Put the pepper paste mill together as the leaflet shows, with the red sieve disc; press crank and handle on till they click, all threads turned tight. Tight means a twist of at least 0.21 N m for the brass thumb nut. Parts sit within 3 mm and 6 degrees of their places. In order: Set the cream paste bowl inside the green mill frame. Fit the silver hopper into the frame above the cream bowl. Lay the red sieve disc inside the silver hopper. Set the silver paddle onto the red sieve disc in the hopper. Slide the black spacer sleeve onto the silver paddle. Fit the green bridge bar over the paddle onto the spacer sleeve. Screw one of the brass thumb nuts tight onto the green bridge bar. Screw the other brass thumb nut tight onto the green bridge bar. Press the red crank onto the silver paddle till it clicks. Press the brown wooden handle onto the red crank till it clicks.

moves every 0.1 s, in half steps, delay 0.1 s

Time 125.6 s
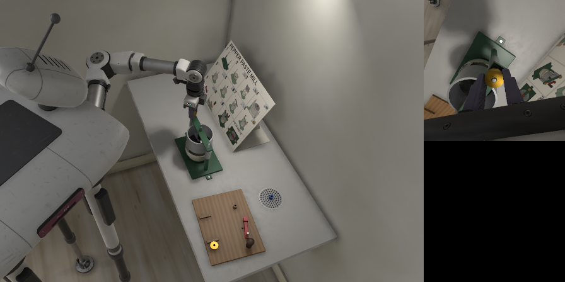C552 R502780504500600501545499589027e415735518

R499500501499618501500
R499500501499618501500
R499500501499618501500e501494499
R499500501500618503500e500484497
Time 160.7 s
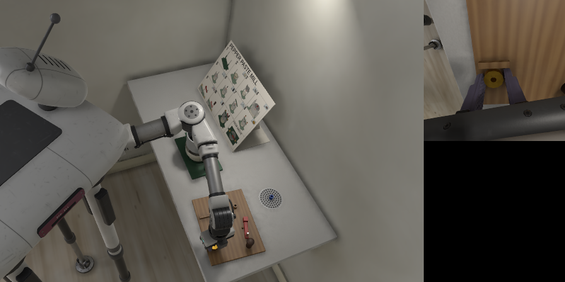C552 R528821381500600500589500546028e501738463

hold
hold
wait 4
R500484503500498500500
R499468513500490500500
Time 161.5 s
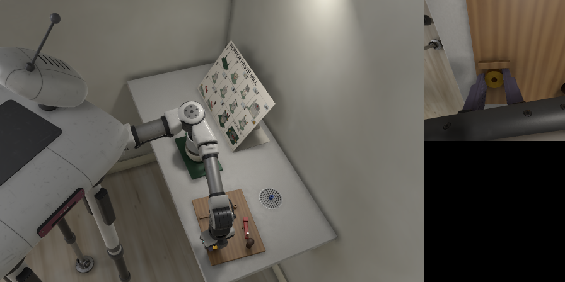C552 R527820381500600500589500546027e501738463

R495450540500470500500
R493436568500448500500
R490432591501430501500
R489432603501420501500
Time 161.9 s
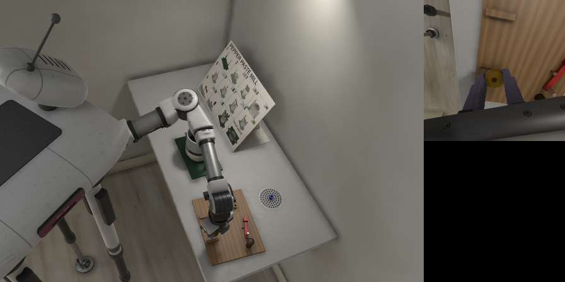C552 R526809392500600500572500569027e496731471

R489434609500416500500e426472585
R489434609500416500500e422486583
R489436609501416501500e423498576
R489436609501416501500e420492565
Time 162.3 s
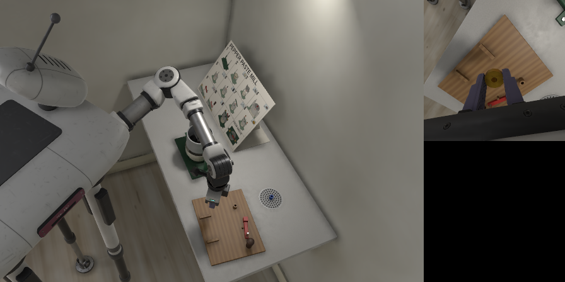C552 R524794416500600500517500599027e479723489

R489434609500418500500e419500561
R489434609500418500500e419498552
R489436609501416501500e417480540
R490436608501416501500e424484532
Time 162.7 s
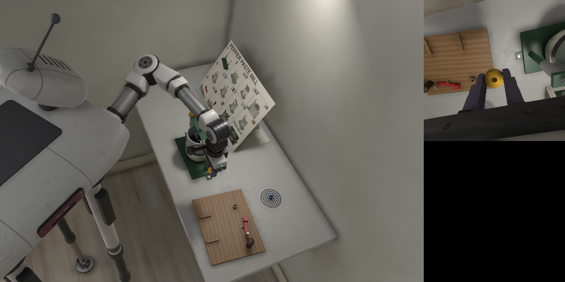C552 R521780440500600500455500589027e461723503

R489442601501420501500e434496528
R492458592500428500500e442494519
R494486567501444499500e456490511
R496508538503462500500e476498507
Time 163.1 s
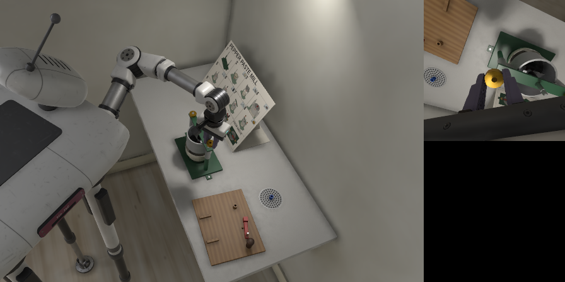C552 R519769461500600500414500550027e446720509

R499514518501480501500e490502504
R500510508500490500500
R500506503
hold
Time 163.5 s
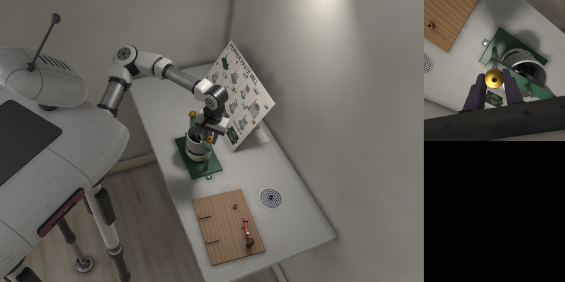C552 R518771464500600501407500537027e442720510

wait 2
R500500500
R501502504
R501504504
R500508503
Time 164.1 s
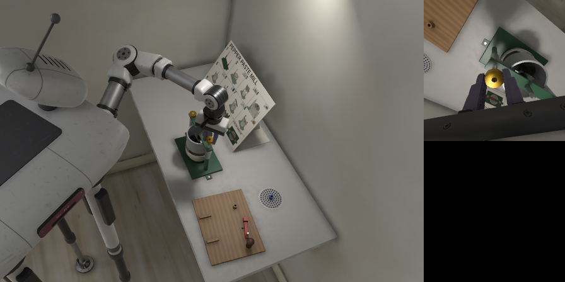C552 R518772465500600501407500537027e442720510

R500510500
R500510500
R500510500
R500512500
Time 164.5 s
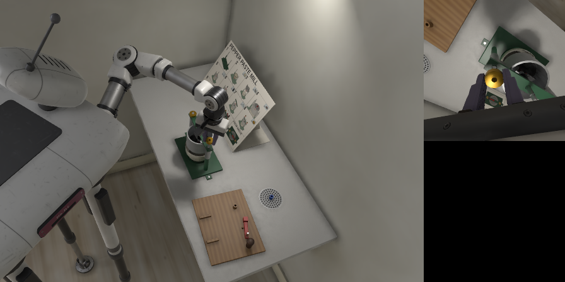C552 R519774465500600501407500537027e442721511

R500512500
R500510500
R500510500
R500512500
